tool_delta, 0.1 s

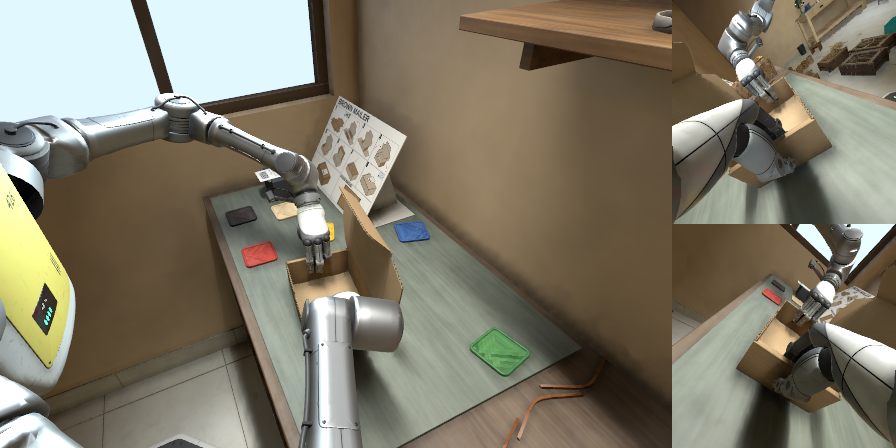R -30 639 512, -6 99 14, -28 -16 95, 6, tips 17 38 134, 25 60 135, 7 60 134, -11 47 60. L -93 637 728, 2 99 -17, -29 17 94, 12, tips 16 -34 134, 26 -61 136, 7 -62 136, -11 -43 71. Base. Camera 690, -3 58 82, 100 6 0

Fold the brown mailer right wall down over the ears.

R507497500500503496494t501512496i499493498m500495498r500499501 L516498503499501497496t500496499i499501500m499502499r500499500 B500500500
